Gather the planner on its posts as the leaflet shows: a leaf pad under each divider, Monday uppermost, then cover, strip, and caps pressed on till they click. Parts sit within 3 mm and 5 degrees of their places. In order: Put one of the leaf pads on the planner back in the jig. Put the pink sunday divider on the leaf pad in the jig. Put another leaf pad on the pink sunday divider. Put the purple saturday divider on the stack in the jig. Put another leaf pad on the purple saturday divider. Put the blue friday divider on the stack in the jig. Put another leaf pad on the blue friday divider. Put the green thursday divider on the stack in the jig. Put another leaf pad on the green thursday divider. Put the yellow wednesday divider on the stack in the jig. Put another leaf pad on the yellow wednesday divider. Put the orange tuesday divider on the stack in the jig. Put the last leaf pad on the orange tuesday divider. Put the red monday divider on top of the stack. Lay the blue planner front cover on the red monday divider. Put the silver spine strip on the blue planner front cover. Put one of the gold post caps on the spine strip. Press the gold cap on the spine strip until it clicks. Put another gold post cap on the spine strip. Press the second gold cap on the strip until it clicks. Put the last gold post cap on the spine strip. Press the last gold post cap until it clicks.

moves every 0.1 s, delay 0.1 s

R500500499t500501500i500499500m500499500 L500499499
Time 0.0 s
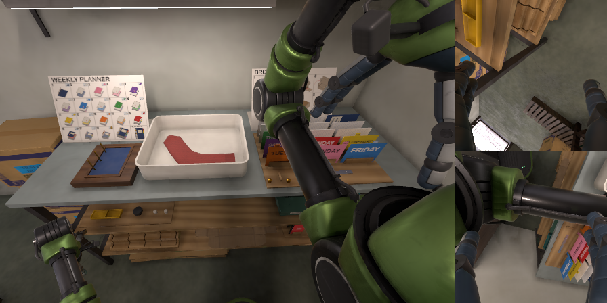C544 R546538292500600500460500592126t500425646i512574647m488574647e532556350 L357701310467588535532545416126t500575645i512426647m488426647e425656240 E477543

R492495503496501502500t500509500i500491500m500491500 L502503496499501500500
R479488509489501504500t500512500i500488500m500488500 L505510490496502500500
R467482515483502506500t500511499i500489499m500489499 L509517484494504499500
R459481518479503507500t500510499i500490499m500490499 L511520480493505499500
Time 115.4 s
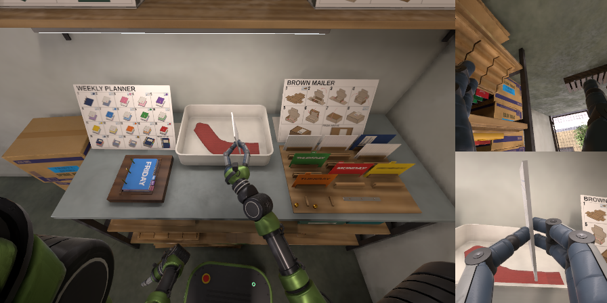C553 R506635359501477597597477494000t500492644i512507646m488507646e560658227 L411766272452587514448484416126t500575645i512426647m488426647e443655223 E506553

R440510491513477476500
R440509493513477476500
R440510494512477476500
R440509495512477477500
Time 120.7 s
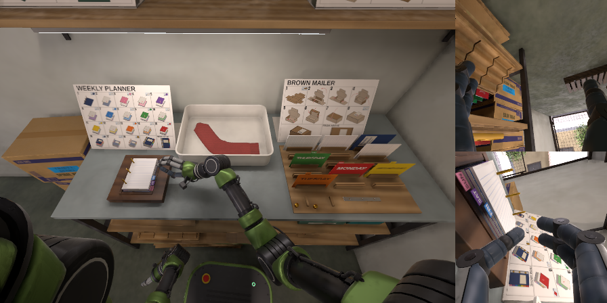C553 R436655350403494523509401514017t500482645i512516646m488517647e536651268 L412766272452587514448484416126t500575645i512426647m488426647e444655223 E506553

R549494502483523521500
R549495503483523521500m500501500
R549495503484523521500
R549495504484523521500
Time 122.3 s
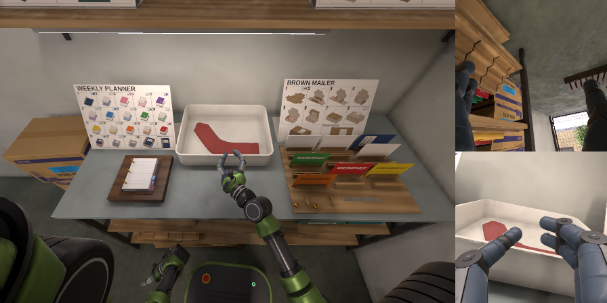C553 R504647358495493600597476503021t500480646i512519646m488519647e561658226 L411766272452587514448484416126t500575645i512426647m488426647e443655223 E506553

R549494504483523521500
R550494504483523521500
R551495504483524521500
R551495504484524521500
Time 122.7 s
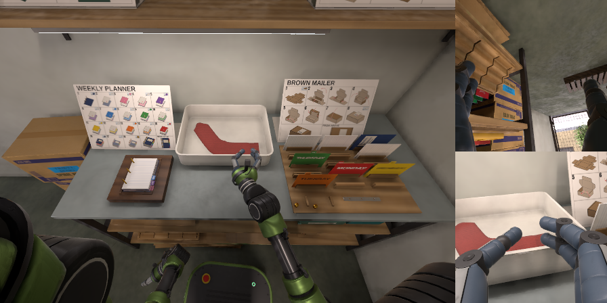C553 R521645359520515597598498480021t500480646i512519646m488519647e561658225 L411766272452587514448484416126t500575645i512426647m488426647e443655223 E506553

R551495504484524521500
R551494504484524521500
R551493503483524521500
R552493504483524521500
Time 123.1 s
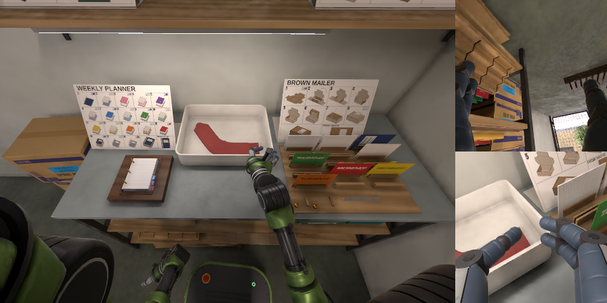C553 R539644360538539584587515454021t500480646i512519646m488519647e558658229 L411766272452587514448484416126t500575645i512426647m488426647e443655223 E506553

R552492504483523521500
R553492504483523521500
R553491504483523521500
R554491504483523521500
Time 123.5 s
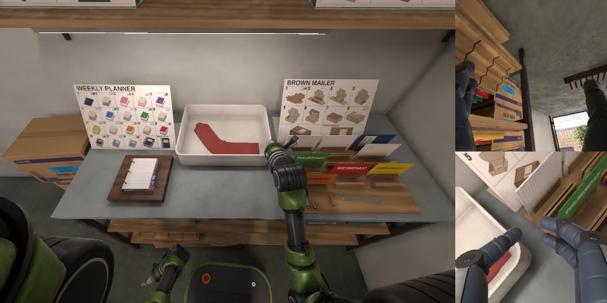C553 R557643361545564563567522429021t500480646i512519646m488519647e555659241 L411766272452587514448484416126t500575645i512426647m488426647e443655223 E506553

R552492504483523521500
R550492503483523520500
R546494503483523520500
R542496503483523520500
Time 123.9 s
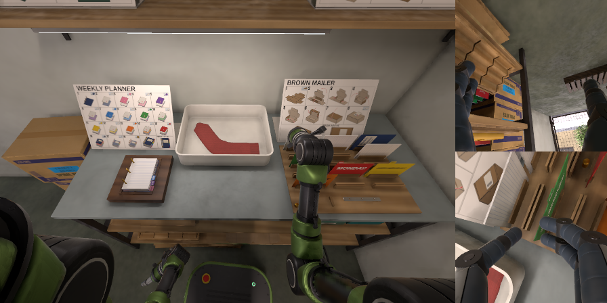C553 R574641362540584537540520411021t500480646i512519646m488519647e556656260 L411766272452587514448484416126t500575645i512426647m488426647e443655223 E506553

R535500503484523520500
R529503502484522520500
R520506501486520518500
R513507501488516515500
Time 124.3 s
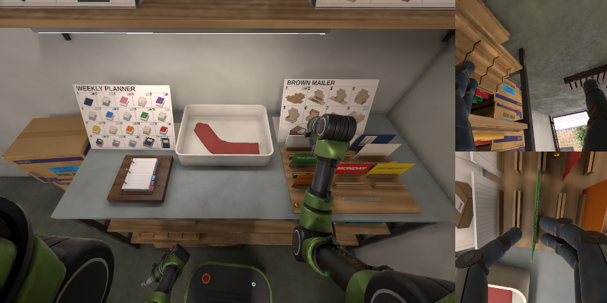C553 R585642363524596511512508401021t500480646i512519646m488519647e562650276 L411766272452587514448484416126t500575645i512426647m488426647e443655223 E506553

R506506500492510509500
R502503499496505504500
hold
hold
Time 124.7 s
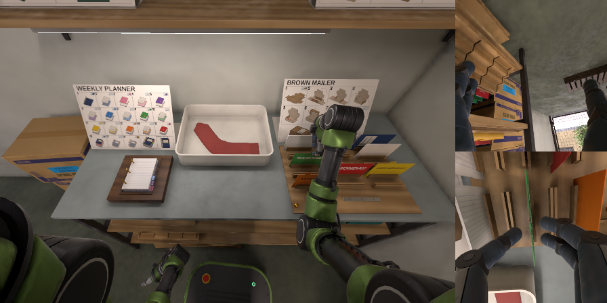C553 R587644362514599500500500400021t500480646i512519646m488519647e565646283 L411766272452587514448484416126t500575645i512426647m488426647e443655223 E506553

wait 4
R499500500
hold
hold
hold
R500510499t500505500i500496500m500495500
R500521500501500501500t500506500
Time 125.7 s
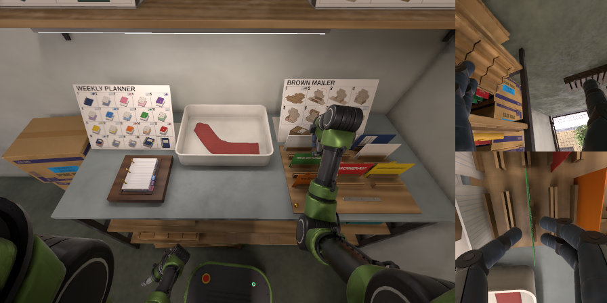C553 R587644363514599500500500400021t500480646i512519646m488519647e565646283 L411766272452587514448484416126t500575645i512426647m488426647e443655223 E506553

R500527499t500506500i500496500m500494500
R500524499t500506500i500495500m500494500
R500515499t500506500m500494500
R500508500t500506500i500495500m500494500
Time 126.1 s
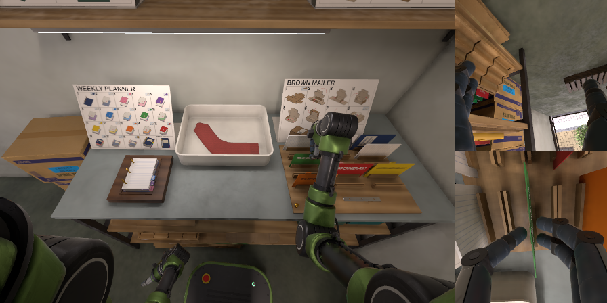C553 R587651363513599500500500400009t500487646i512514646m488512647e564649278 L411766272452587514448484416126t500575645i512426647m488426647e443655223 E506553

R500503499t500506499i500495500m500494499
R500500499i500495500
R500491499t500501499i500495500m500499499
R500480499t500505498i500497499m500496498
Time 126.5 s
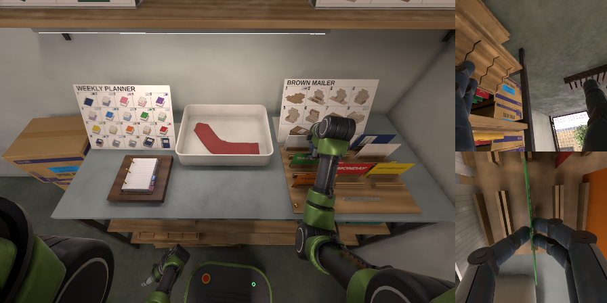C553 R587654363514599501500501400000t500492646i512509647m488508647e564649277 L411766272452587514448484416126t500575645i512426647m488426647e443655223 E506553

R499469499501497497500t500514493i500491495m500489495
R497464498503492494500t500522488i500485492m500483492
R491466496505485489500t500523486i500483491m500481490
R484471493507479485500
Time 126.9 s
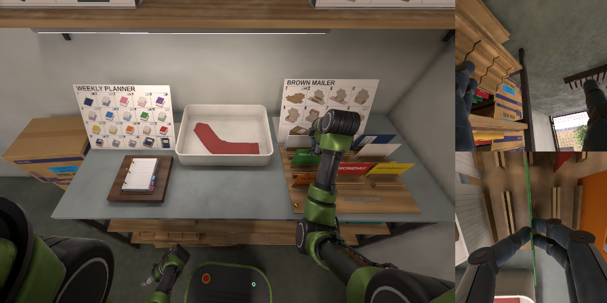C553 R587646363516599502503502400000t500494645i512507646m488507646e564648281 L411766272452587514448484416126t500575645i512426647m488426647e443655223 E506553

R475476489508475482500
R466481486509474480500t500521488
R457485483510475478500
R450489481511475478500
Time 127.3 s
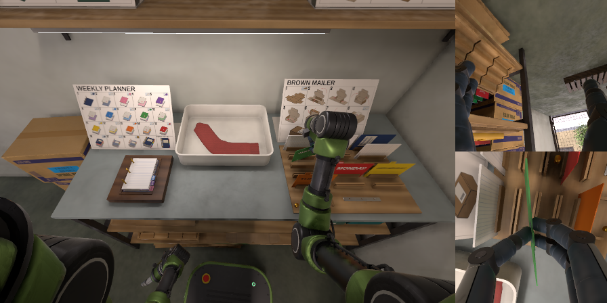C553 R580637361532593517530507405000t500495644i512507646m488507646e560650277 L411766272452587514448484416126t500575645i512426647m488426647e443655223 E506553

R445492479511476477500
R441494478512476477500
R439497478512477477500
R439499478513477478500
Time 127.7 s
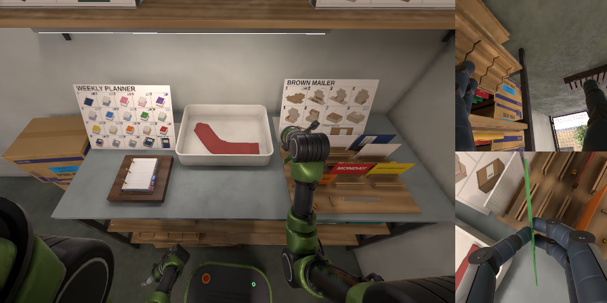C553 R563633355548579540557507418000t500495644i512507646m488507646e553655262 L411766272452587514448484416126t500575645i512426647m488426647e443655223 E506553

R439500479513476478500
R440501480513476479500
R440502481514475479500
R441502482514475480500
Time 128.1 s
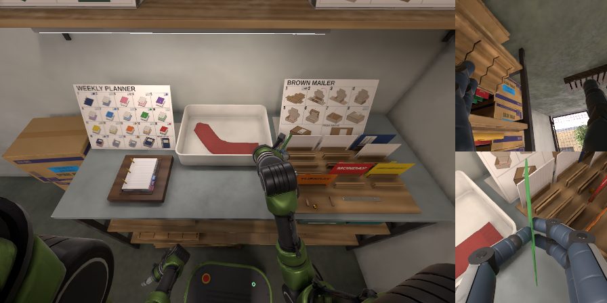C553 R542633349552558563578499437000t500495644i512507646m488507646e553658244 L411766272452587514448484416126t500575645i512426647m488426647e444655223 E506553

R442502482514474481500
R443502483513473482500
R443501485513472483500
R443501486513472484500i500482491m500481491
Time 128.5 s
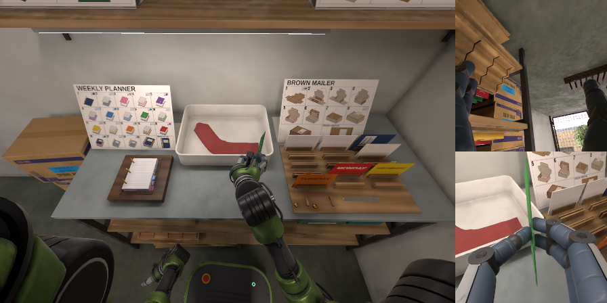C553 R522633344540535585591488461000t500495644i512507646m488507646e559658232 L411766272452587514448484416126t500575645i512426647m488426647e444655223 E506553

R444500488514472484500
R445500489514471484500
R446500491514471485500
R447501493513471485500
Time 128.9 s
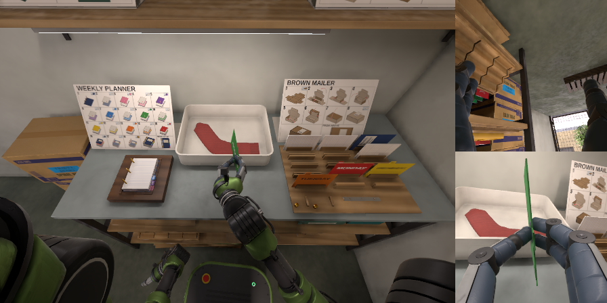C553 R502632340516514598596473489000t500495644i512507646m488507646e565658228 L411766272452587514448484416126t500575645i512426647m488426647e443655223 E506553

R448502496514472485500
R450503499514472485500
R451506502515472485500
R453507505515472485500
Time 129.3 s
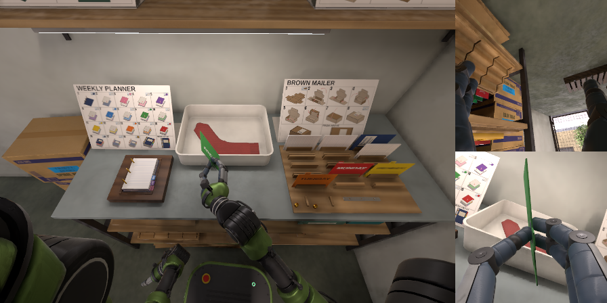C553 R484632338485498599589456513000t500495644i512507646m488507646e565658228 L411766272452587514448484416126t500575645i512426647m488426647e443655223 E506553

R453508507516472485500
R454509509516472484500
R454510510516472484500
R454510510516472484500
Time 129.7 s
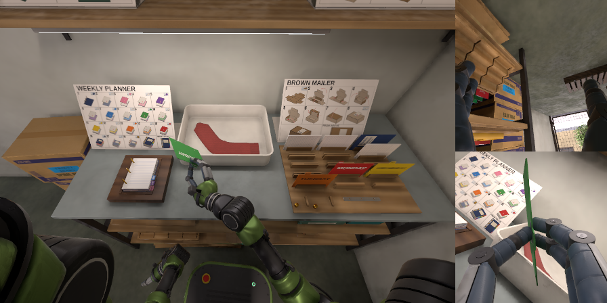C553 R467635339453487588572437529000t500495644i512507646m488507646e559658234 L411766272452587514448484416126t500575645i512426647m488426647e444655223 E506553

R453510510516473484500
R452511510515473483500
R451511510515473483500
R451511510515473483500
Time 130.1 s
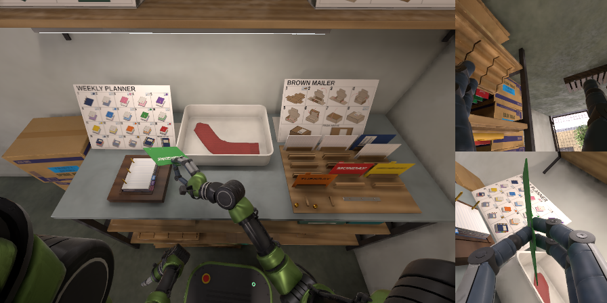C553 R451639342426484566548419535000t500495644i512507646m488507646e549658246 L411766272452587514448484416126t500575645i512426647m488426647e444655223 E506553

R451511510515473483500
R452512509516473483500
R456512508516473484500
R461513507517472486500
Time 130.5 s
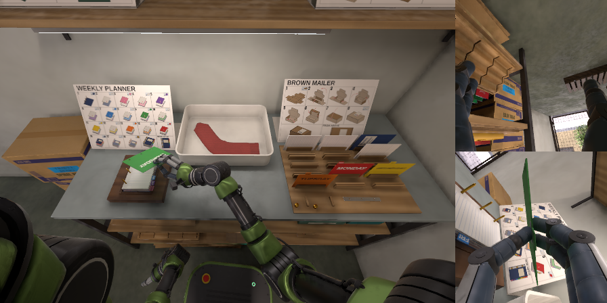C553 R433643345408491537521407530000t500495644i512507646m488507646e538654262 L412766272452587514448484416126t500575645i512426647m488426647e444655223 E506553

R469513506517473488500
R476512505516474490500
R485511503514477493500t500520489i500481490m500481490
R492509502512481495500
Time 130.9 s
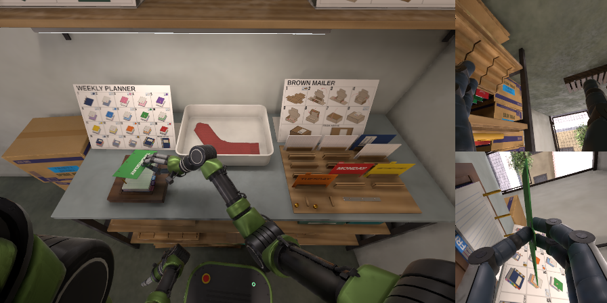C553 R421648347400501506499401514000t500495644i512507646m488507646e527645277 L412766272452587514448484416126t500575645i512426647m488426647e444655223 E506553

R497506500508488497500
hold
hold
hold
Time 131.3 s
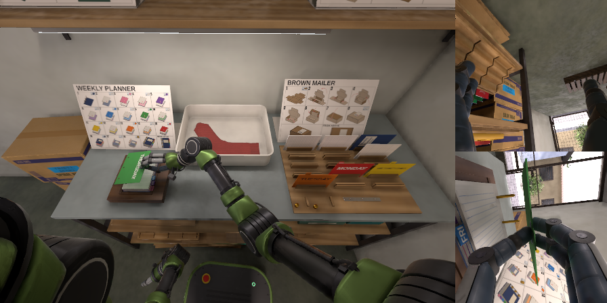C553 R419651347401506489494400502000t500495644i512507646m488507646e523640284 L412766272452587514448484416126t500575645i512426647m488426647e444655223 E506553

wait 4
R502499499
hold
hold
hold
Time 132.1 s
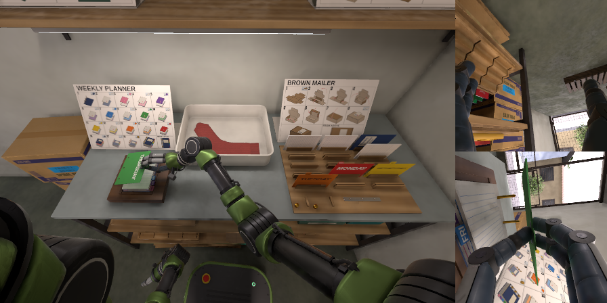C553 R419651347401507489493400502000t500495644i512507646m488507646e523640284 L412766272452587514448484416126t500575645i512426647m488426647e444655223 E506553

R501505501501499499500
R501510502502498499500
R501513502
R501512501502499499500
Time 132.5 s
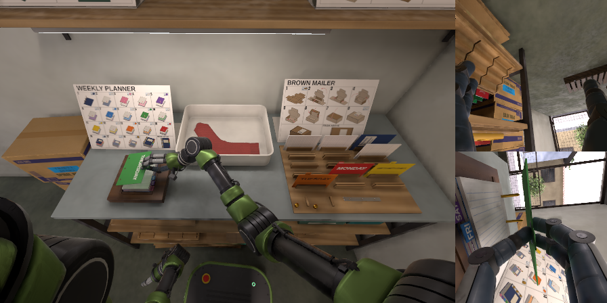C553 R419653348401508488492400501000t500495644i512507646m488507646e523639284 L412766272452587514448484416126t500575645i512426647m488426647e444655223 E506553

R501513500
R501515499
R500514499500500496500
R499511499500501493500
